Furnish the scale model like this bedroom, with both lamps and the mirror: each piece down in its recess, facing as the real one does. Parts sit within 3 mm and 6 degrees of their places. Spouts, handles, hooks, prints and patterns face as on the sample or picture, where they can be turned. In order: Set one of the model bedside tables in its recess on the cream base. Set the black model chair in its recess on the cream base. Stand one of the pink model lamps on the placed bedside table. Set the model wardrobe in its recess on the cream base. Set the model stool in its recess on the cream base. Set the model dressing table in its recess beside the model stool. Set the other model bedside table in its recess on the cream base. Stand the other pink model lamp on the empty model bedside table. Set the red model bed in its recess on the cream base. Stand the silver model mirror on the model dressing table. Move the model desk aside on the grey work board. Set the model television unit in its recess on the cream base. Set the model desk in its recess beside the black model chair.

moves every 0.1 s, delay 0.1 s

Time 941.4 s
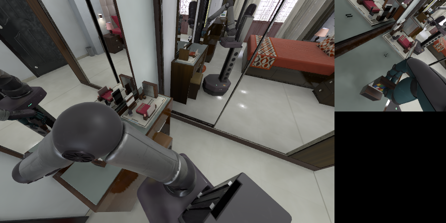C548 R399644306501600502521498598013t515533624i524561625m506562625r490542556l478542551e466541276 E462548

R506484563503477499500
R506484566504476499500
R506485567504476499500
R507487569504476499500
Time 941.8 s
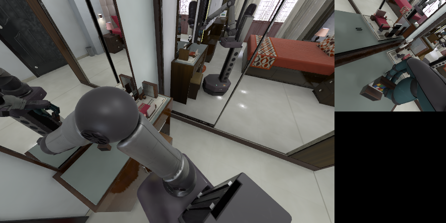C548 R400639327502600505493495600013t515533624i524561625m506562625r490542556l478542551e474537282 E462548

R508488569504476500500
R508489570504476500500
R508489570504476501500
R509492570504476501500
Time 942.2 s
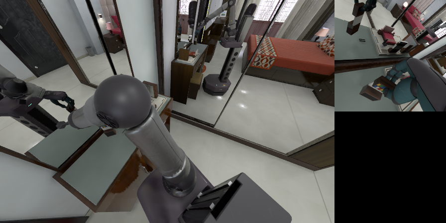C548 R402635351501600510466491593013t515533624i524561625m506562625r490542556l478542551e479536288 E462548

R510494570503475501500
R511498569503475501500
R512500569503476501500
R513504566503477502500e528518565
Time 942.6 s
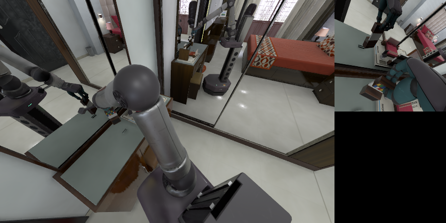C548 R405634374498599513440489579013t515533624i524561625m506562625r490542556l478542551e483537300 E462548

R513507563503477502500e536524571
R515512557503478502500e543532573
R516517551502480502500e548539572
R517522541501483502500
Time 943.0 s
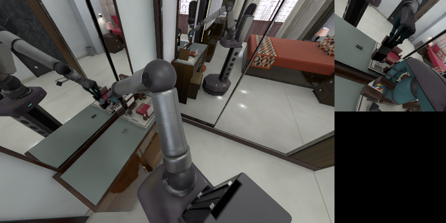C548 R409638395494599515421486560013t515533624i524561625m506562625r490542556l478542551e494544322 E462548

R516524532501486502500
R512522521501490502500
R508517511501494501500
R504510504
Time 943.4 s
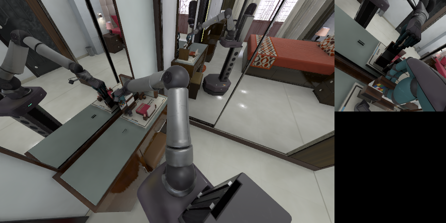C548 R413646405490598514413484547013t515533624i524561625m506562625r490542556l478542551e507557341 E462548

hold
hold
R501499499
hold
hold
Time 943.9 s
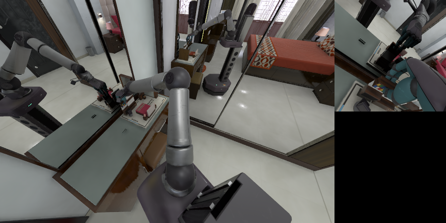C548 R414648406489598515413484546013t515533624i524561625m506562625r490542556l478542551e509560343 E462548

hold
hold
R500499498
R500499498500499500500
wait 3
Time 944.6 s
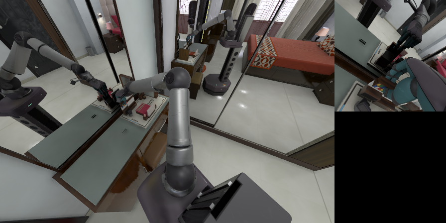C548 R414648406489598514412484545013t515533624i524561625m506562625r490542556l478542551e509560344 E462548

R500499499
R500501499
R500504499501499500500
R501505499
R501505499
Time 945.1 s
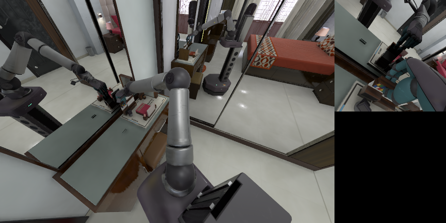C548 R414649406489598515412484544013t515533624i524561625m506562625r490542556l478542551e509561344 E462548

R501503498
R502501496
R502500494
R503499494
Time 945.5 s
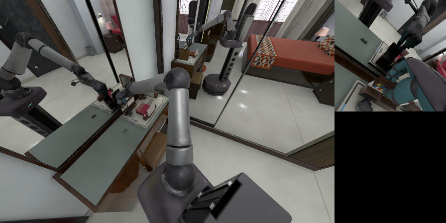C548 R414650405489598515412484544013t515533624i524561625m506562625r490542556l478542551e509561344 E462548

R502499495499500500500
R500499499498500499500
R498499502497500498500
R496500504496500497500
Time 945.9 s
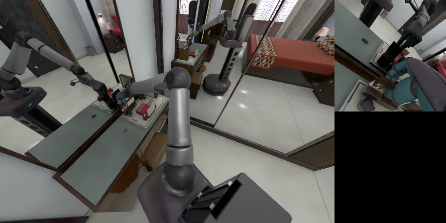C548 R414650404490599514412485544013t515533624i524561625m506562625r490542556l478542551e509560344 E462548

R496500505496500496500
R496500505496500496500
R496501506496500497500
R496501506496500497500
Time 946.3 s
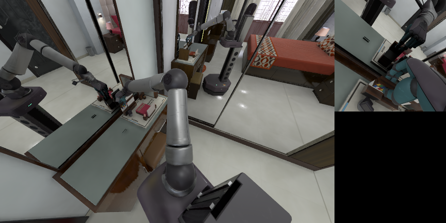C548 R413651406494599509411491545013t515533624i524561625m506562625r490542556l478542551e507563345 E462548

R496501506496500497500
R496501505496500497500
R496500505497500497500
R496501505497500497500
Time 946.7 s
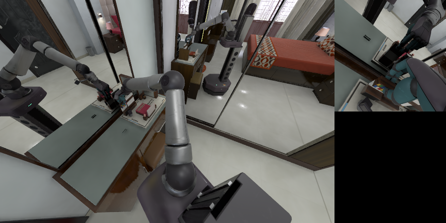C548 R411651408498600504411496545013t515533624i524561625m506562625r490542556l478542551e505566347 E462548

R497500505t503519494i498489496r500501500
R499500503
R500500501499500500500
hold
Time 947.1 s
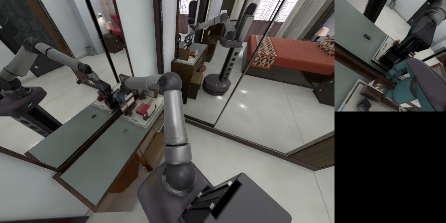C548 R410652410500600502411499545013t515533624i523561625m506562625r490543556l478542551e502568349 E462548

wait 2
R500499499t503516495i499491497m500493497
Rt501506499i500496499m500497499
R500498499t500499500i500501500m500501500
R501498499t500497500i500503500m500503500
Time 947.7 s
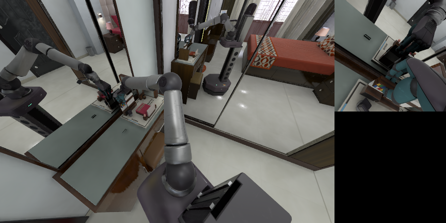C548 R410652410500600501411499545014t515533625i523561625m506562625r490543556l478542551e502569349 E462548

Rt500496500i499505500m500505500
R501498499t500492500i500508500m500508500r500500503l500499501
R500495500t500494500i500505500m500504500r500500504l501498505
R501491501r500499503l500499504
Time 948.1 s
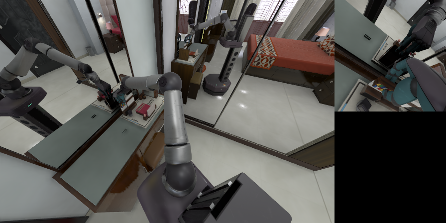C548 R410651410500600501411499545024t515528625i523567625m506567625r490543557l478541551e502568349 E462548

R505484501r500498506l500499503
R511480501r500499504l501498503
R521479498l501498503
R531480496r500500502
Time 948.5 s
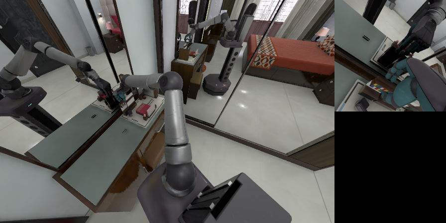C548 R411647410500600501411499545030t515524625i523569625m506569625r490541563l478539556e504567348 E462548

R542483493
R551485490l500501501
R558488487r500499501
R562489485l500501501
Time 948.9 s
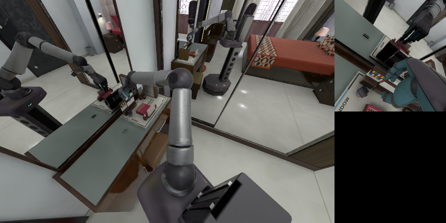C548 R424641408500600501411499545030t515524625i523569625m506569625r490541565l479538558e514561344 E462548

R565491484r500499501
R567493483l500500501e552490474
R567495483
R566496483t500495500i500505500m500506500
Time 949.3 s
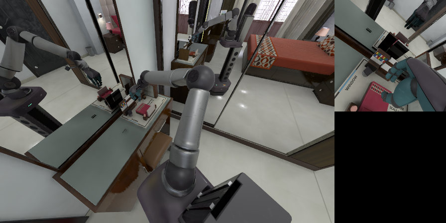C548 R445638403500600502411499545030t515524625i523569625m506569625r490540566l479539559e531555335 E462548

R563496484t500488500i500512500m500513500
R558497485
R551498487
R543499488
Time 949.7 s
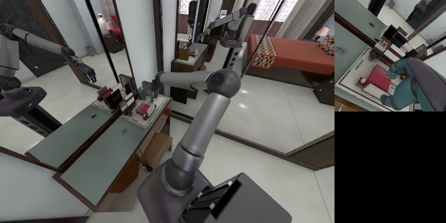C548 R467637398500600502411499545049t515515625i523579625m506580625r490540566l479539560e546553325 E462548

R532499490
R522499493
R512500496
hold
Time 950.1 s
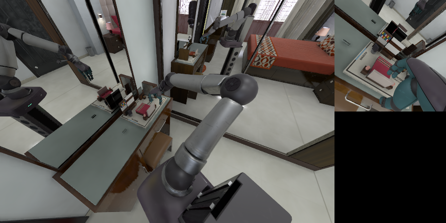C548 R479637395500600501411499545054t515512625i523581625m506582625r490540566l479539560e554553319 E462548

hold
hold
hold
R500499499
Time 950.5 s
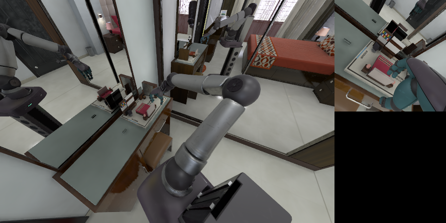C548 R480637395500600501411499545054t515512625i523581625m506582625r490540566l479539560e555553318 E462548

hold
hold
hold
hold
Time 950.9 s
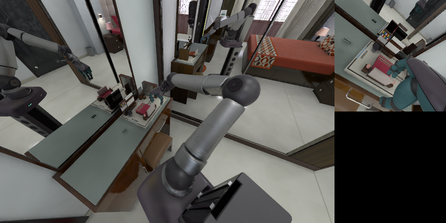C548 R480637395500600501411499545054t515512625i523581625m506582625r490540566l479539560e554553318 E462548

hold
hold
hold
hold
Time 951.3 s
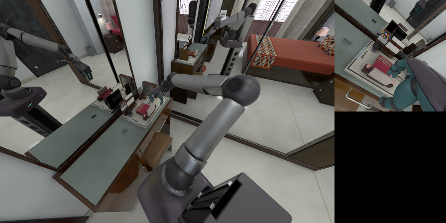C548 R480637395500600501411499545054t515512625i523581625m506582625r490540566l479539560e554553318 E462548

done
